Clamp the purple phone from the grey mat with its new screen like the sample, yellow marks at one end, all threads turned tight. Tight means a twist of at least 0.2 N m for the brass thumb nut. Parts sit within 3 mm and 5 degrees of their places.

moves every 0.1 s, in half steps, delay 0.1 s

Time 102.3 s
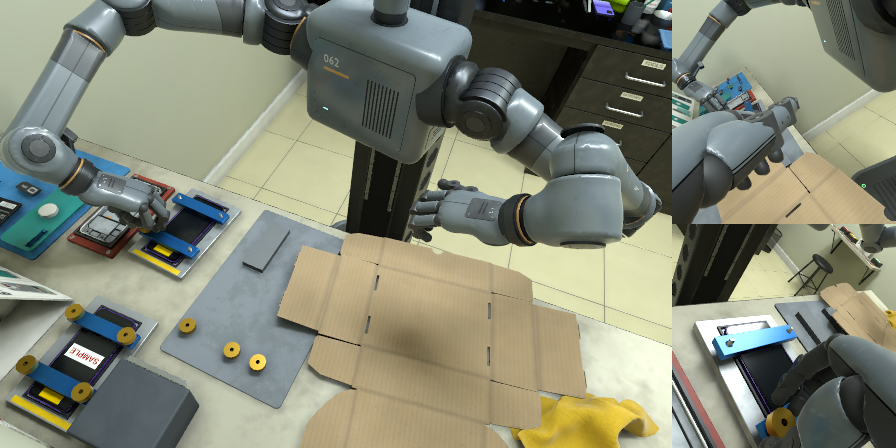C549 R413659389501600499599499515029t517524623i526570624m506570625r487540566e406591463 L550626362502597522587509452000t567405579i527419605m506415611r484421606e629628381

R499498498500396503500
R497500500500394503500e525482439
R497500500500394503500
R499500498501394504500
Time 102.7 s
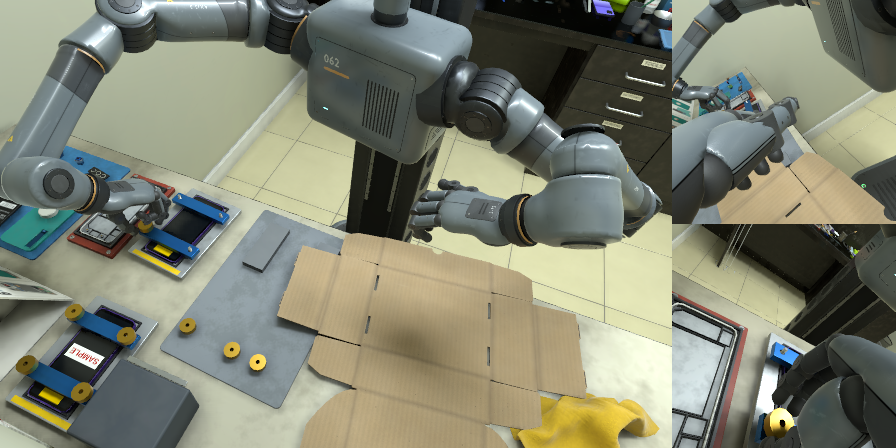C549 R413659389502600499559500581029t517524623i526570624m506570625r487540566e411589448 L550626362503597522587509452000t567405579i527419605m506415611r484421606e629628381

R499500498501394504500
R498500497500394503500t500504500i500496500m500495500
R498498497498394501500
R499498498498420501500t500504500m500495500e504466512
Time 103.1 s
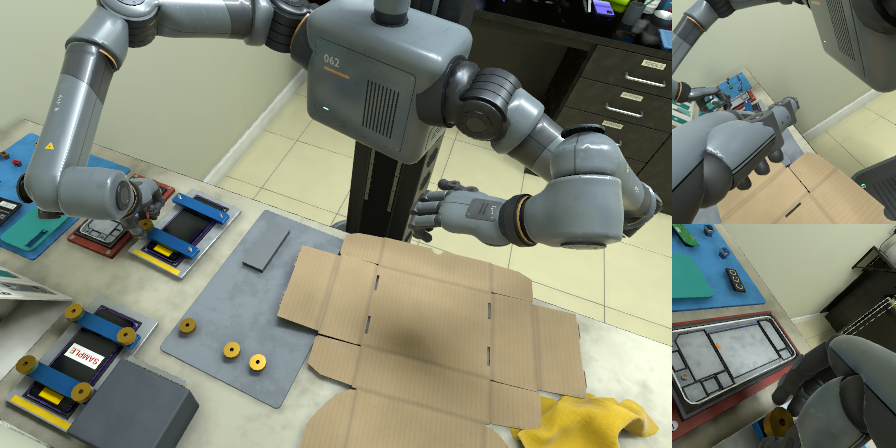C549 R413659388501600500482500598028t517524623i526569624m506569625r487540566e414583444 L550626362503597522587509452000t567405579i527419605m506415611r484421606e629628381

R500500500498462501500t500501500i500496500m500495500
R498502501500516500500t500499500i500496500
R498502501501566502500i500499500m500499500
R498502501501596502500t500509498i500499499m500497498r500500499
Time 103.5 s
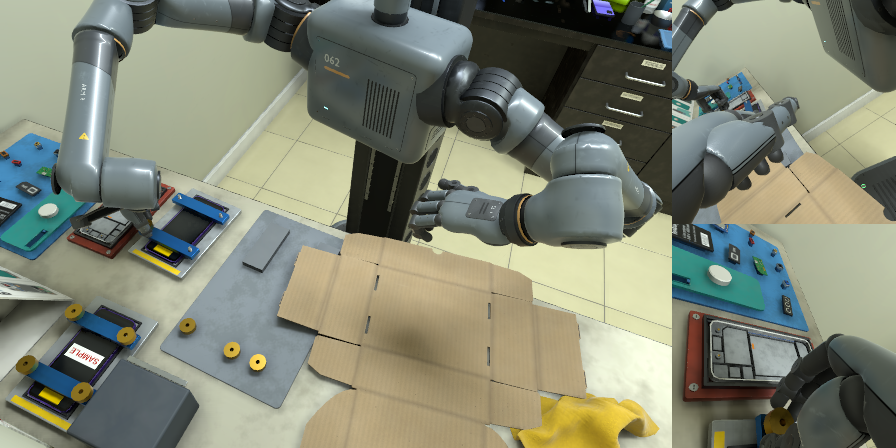C549 R413659388500600500454501589021t517526624i525564624m506563625r487540566e414580445 L550626362502597522587509452000t567405579i527419605m506415611r484421606e629628381

R500502503500604500500t501516496i500496498m500493496r500500497
R500500503500604500500t502521494i499492498m500489495
R500498503500604500500r500500497e485522521
R500498503500604500500m500489496r500500497
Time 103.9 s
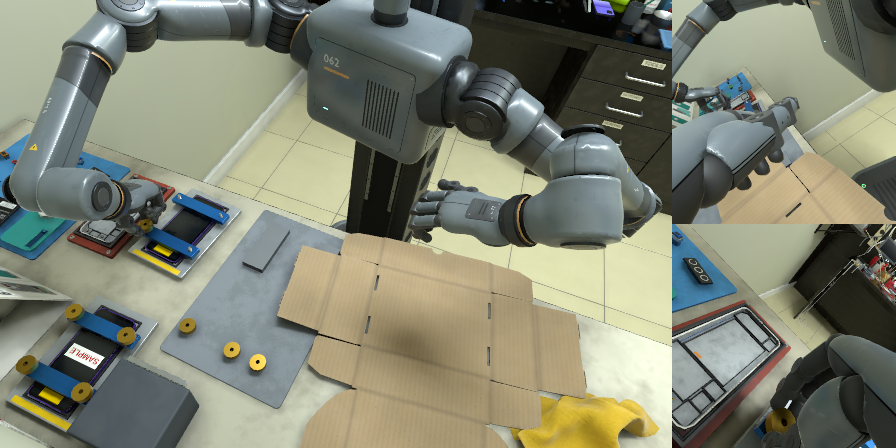C549 R413659388500600500528500596018t517529623i525563624m506564624r487540564e413588445 L550626362502597522587509452000t567405579i527419605m506415611r484421606e629628381

R501500504500604500500r500500497
R501500504500604500500i499493497r500500497
R500498503500604500500r500500497
R500500503500606500500
